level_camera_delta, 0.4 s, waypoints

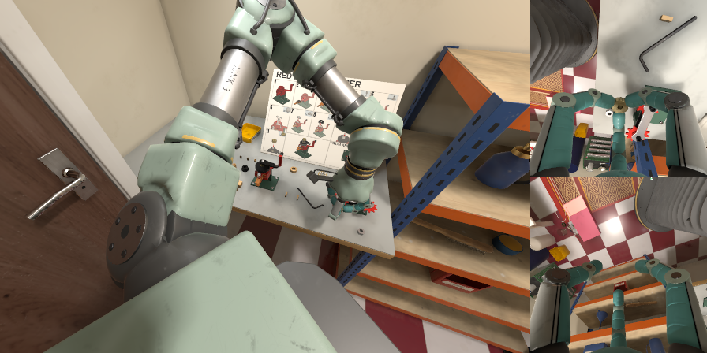R 452 267 -210, 0 100 0, -34 0 94, 55, tips 0 -35 147, 30 18 147, -31 18 147. L 196 443 296, 0 100 0, -35 0 94, 16, tips 0 18 132, 13 -7 132, -13 -7 132. Base. Head 55 46. Camera 503, 0 72 69, 100 0 0

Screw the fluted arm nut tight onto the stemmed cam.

R499501499500500500499t500500500i500501500m500500500 L485485510500491500486t500494497i495503497m508505495 B500500500 E499500
